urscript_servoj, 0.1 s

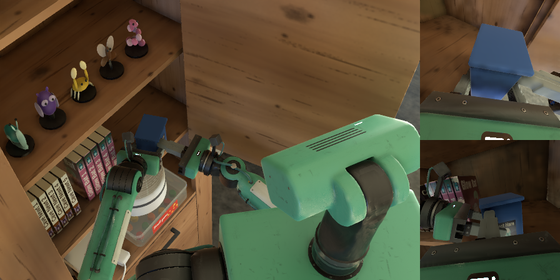R joints 20 -8 -40 79 -93 17 -77, 607 239 88, 52 85 11, 85 -52 0, 0. L joints 6 33 -12 110 35 -42 1, 638 273 45, 83 -33 -45, -37 -93 1, 60. Torso joints 924. Camera -245 228 1178, 61 -9 -79, -15 -99 -1
servoj([0.3576, -0.1436, -0.7018, 1.3808, -1.6288, 0.2972, -1.3442]) # right
rq_move(255) # right
servoj([0.1088, 0.5813, -0.2169, 1.9234, 0.6161, -0.7417, 0.0092]) # left
rq_move(117) # left
set_torso([0.924])

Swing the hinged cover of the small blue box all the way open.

servoj([0.3755, -0.1360, -0.7196, 1.3866, -1.7049, 0.2855, -1.2470]) # right
servoj([0.1111, 0.5785, -0.2267, 1.9075, 0.6129, -0.7577, 0.0103]) # left
rq_move(140) # left
set_torso([0.923])
